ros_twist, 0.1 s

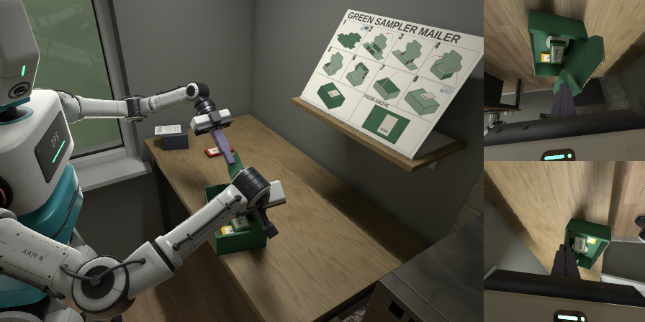R 642 -119 179, 24 56 -79, -96 3 -27, 2. L 591 93 205, 32 -72 -62, 91 41 -1, 0. Base. Camera 470 -744 775, 15 81 -56, 98 -17 2

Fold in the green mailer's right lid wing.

right_twist: {linear: {x: 0.000, y: 0.000, z: 0.000}, angular: {x: 0.00, y: 0.00, z: 0.00}}
right_gripper: {position: 0.000}
left_twist: {linear: {x: 0.011, y: 0.153, z: 0.114}, angular: {x: 0.01, y: 0.00, z: 0.03}}
left_gripper: {position: 0.020}
cmd_vel: {linear: {x: 0.000, y: 0.000}, angular: {z: 0.00}}
